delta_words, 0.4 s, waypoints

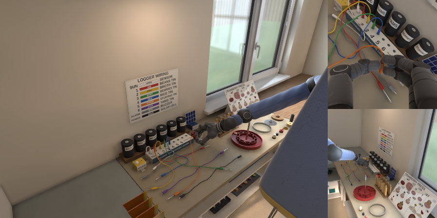R 198 812 1139, -68 63 37, 19 -34 92, 2, tips 0 -15 159, 15 8 161, -15 12 161. Base. Camera 937, -1 46 89, 100 3 0

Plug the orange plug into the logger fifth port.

R left 85 up 2 away 32 tipnear 1 cw 7 tipleft 28 close 2t500513492i500489493m500488494 B500500500
